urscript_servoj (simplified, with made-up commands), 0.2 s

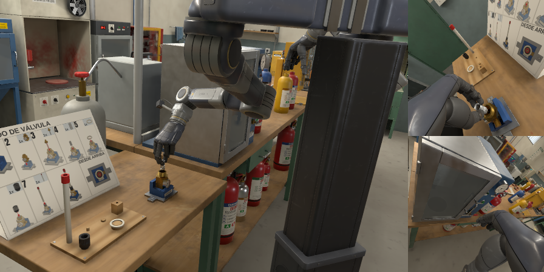R joints 62 78 -51 102 64 -98 25, 499 -321 453, 0 0 -100, 100 0 0, 96, tips 15 -12 123, 21 106 124, 4 106 125, -13 107 122, -28 104 102. L joints -52 60 92 69 -98 -90 114, 444 212 135, 2 2 -100, 64 -77 0, 7, tips 14 -34 125, 24 -55 126, 6 -58 125, -10 -42 58, -22 -41 53. Torso joints 802. Base. Camera -598 495 596, 88 -36 -32, -36 -93 8
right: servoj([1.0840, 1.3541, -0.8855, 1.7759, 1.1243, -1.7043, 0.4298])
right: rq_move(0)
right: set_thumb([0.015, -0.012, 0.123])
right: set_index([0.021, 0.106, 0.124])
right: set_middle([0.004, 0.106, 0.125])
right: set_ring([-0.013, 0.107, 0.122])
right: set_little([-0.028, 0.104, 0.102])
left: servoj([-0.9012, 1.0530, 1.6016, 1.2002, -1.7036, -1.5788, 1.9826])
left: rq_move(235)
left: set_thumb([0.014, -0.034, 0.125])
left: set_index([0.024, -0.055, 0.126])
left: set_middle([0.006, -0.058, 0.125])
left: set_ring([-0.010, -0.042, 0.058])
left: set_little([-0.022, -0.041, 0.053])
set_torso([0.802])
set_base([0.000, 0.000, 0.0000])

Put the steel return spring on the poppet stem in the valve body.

right: servoj([1.0830, 1.3544, -0.8859, 1.7757, 1.1239, -1.7044, 0.4306])
left: servoj([-0.9066, 1.0365, 1.6034, 1.1899, -1.6938, -1.5642, 2.0090])
left: rq_move(255)
left: set_thumb([0.016, -0.043, 0.123])
left: set_index([0.023, -0.051, 0.124])
left: set_middle([0.006, -0.055, 0.124])
left: set_little([-0.021, -0.041, 0.052])
set_base([0.000, 0.000, 0.0001])
